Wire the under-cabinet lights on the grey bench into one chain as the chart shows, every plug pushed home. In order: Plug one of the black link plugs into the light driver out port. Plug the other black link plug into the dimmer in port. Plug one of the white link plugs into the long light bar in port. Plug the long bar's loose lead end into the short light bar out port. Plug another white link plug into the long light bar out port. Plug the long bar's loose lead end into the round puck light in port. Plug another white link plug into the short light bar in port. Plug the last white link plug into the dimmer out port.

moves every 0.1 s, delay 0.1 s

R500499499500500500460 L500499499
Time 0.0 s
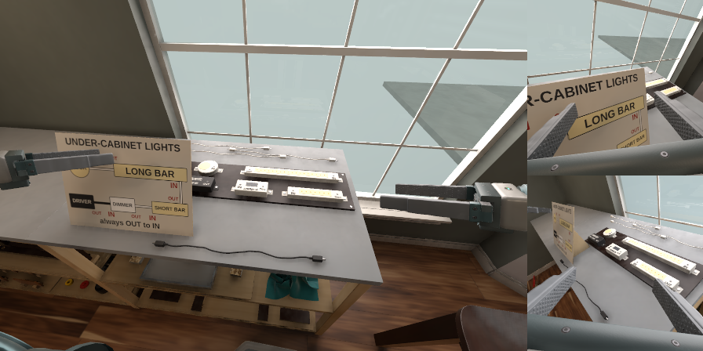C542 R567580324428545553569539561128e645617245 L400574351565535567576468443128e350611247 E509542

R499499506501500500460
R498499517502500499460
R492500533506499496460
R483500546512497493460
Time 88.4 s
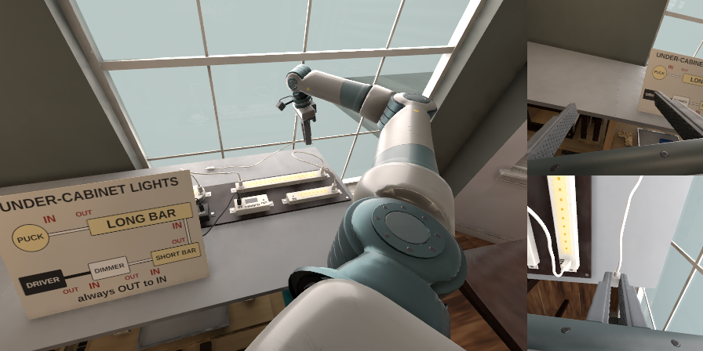C541 R546610434521598507482496598013e589554371 L345574207476535591588468535128e408612111 E450541

R469450440493501543500
R469456432493502542500e553509454 Le500500500
R471466425493504540500e555517446
R472478420493505539500
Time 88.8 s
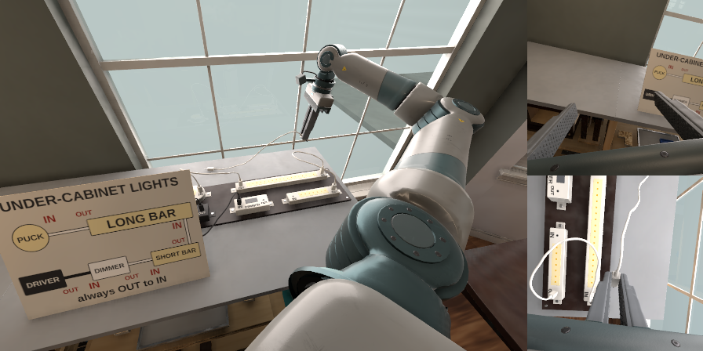C541 R536595416477597502485495599013e606553359 L345574207476535591588468535128e408612111 E450541

R475496418493507537500
R479512419493508535500e554534419
R484531428494510533500e547540415
R489545440496510530500e538546415
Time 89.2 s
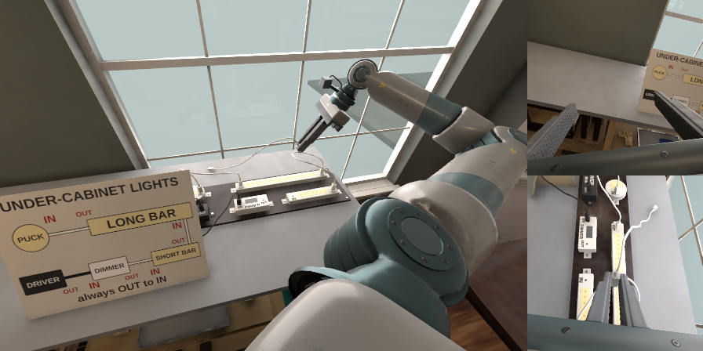C541 R529594392443582499494497600013e623561339 L345574208476535591588468535128e408612111 E450541

R493555456497510526500e526546425
R496558471498508521500e516545438
R498555483499506514500e507535458
R499549490500504508500e502527473
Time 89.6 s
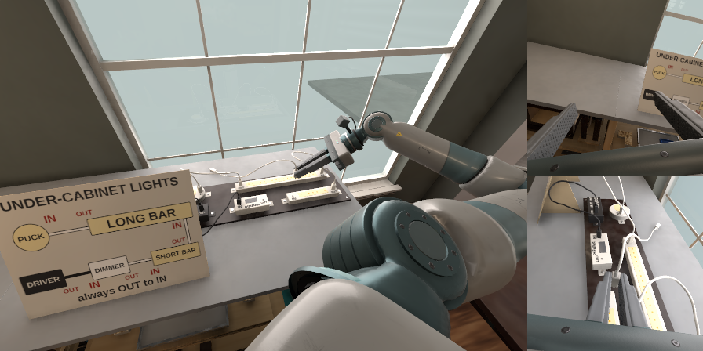C541 R526613379422562504505500600013e634578312 L345574208476535591588468535128e407612111 E450541

R500539495e500518485
R500529497500501501500
R501517498
R501509499
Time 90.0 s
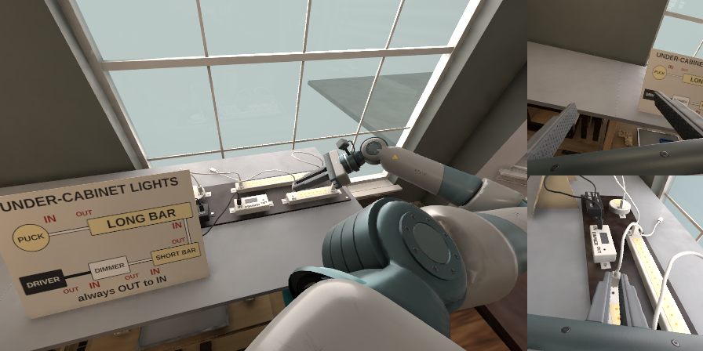C541 R526623377420559506507500600013e634583308 L345574208476535591588468535128e407612111 E450541

hold
hold
hold
hold
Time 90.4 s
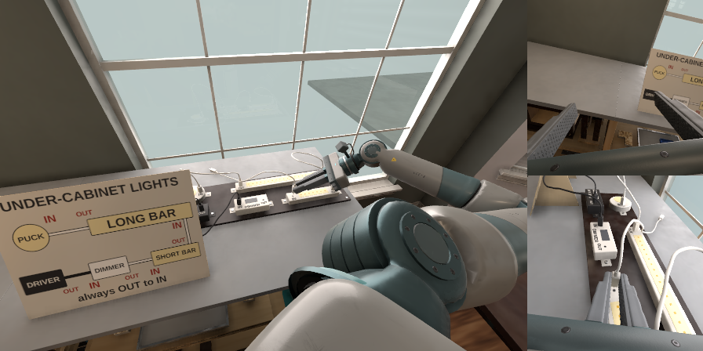C541 R526624377420560506507500600013e634583308 L345574208476535591588468535128e407612111 E450541

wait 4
R500502501
R500505502
R500509502
R501511502
R501512501
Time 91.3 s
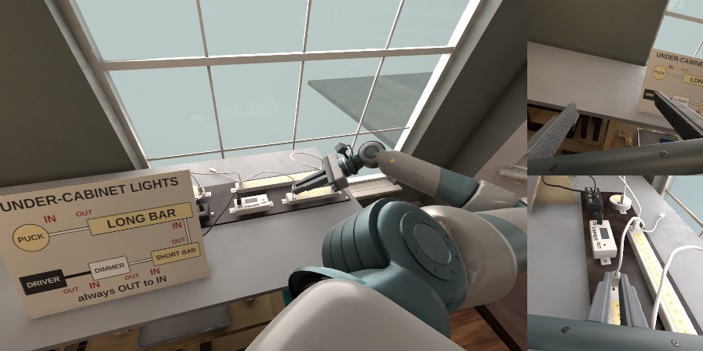C541 R526626378420560505507500600013e633583308 L345574208476535591588468535128e407612111 E450541

R501512500
R500513500
R500514500
R500516500
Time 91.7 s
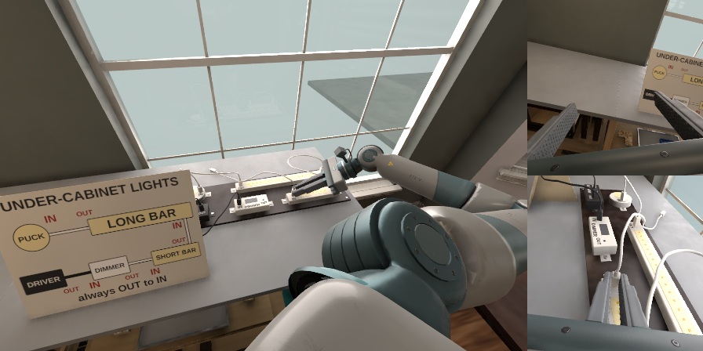C541 R526629378419559506507500600013e633585308 L345574208476535591588468535128e407612112 E450541

R500517500e498508499
R500517500e498507500
Re499504501
R500513500499500498500
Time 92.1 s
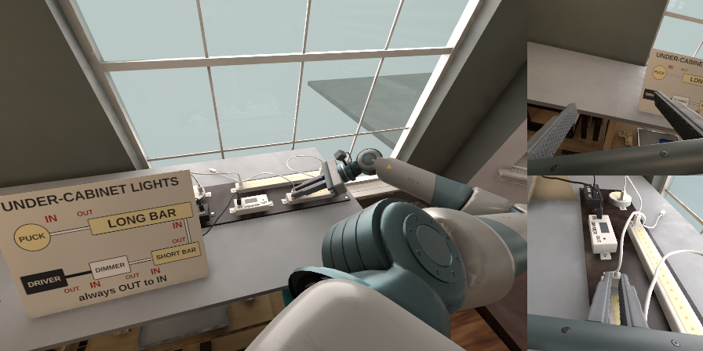C540 R526631379419558506507499600013e632587308 L345575208476535591588468535128e408612112 E450541

hold
hold
hold
R500507500
R500502500
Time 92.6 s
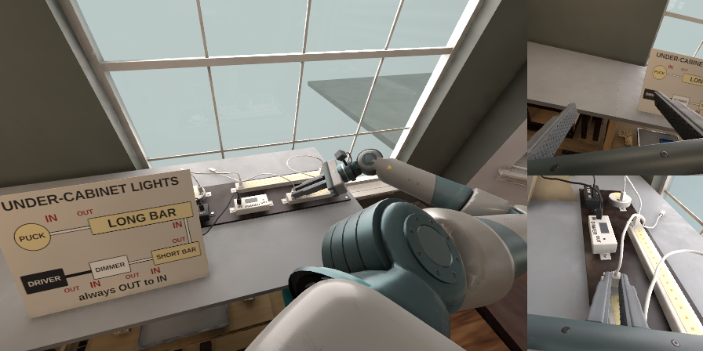C540 R526631379418557507507499600013e632587308 L345574208476535591588468535128e407612112 E450541

R500500500
R500498500
hold
hold
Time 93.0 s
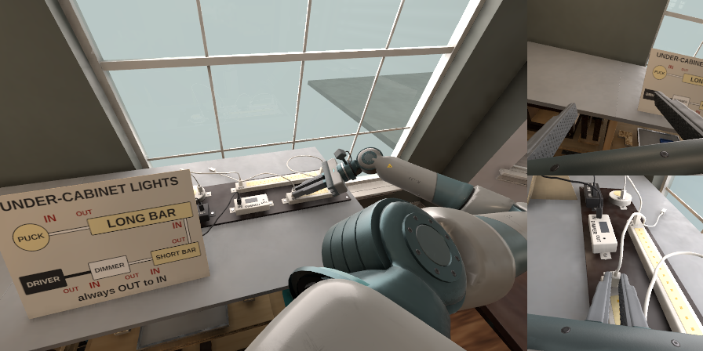C541 R526630378420559506507500600013e633585308 L345574208476535591588468535128e407612111 E450541

hold
R500498500500500500513
hold
hold
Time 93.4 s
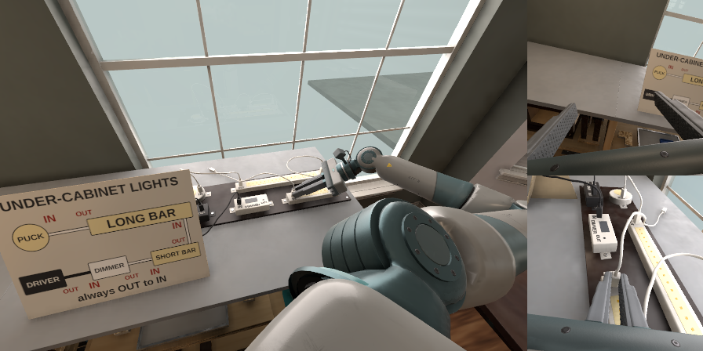C541 R526630378420559506507500600026e633585308 L345574208476535591588468535128e407612111 E450541

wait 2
R501500499
R501499499
R503498499
R505495499
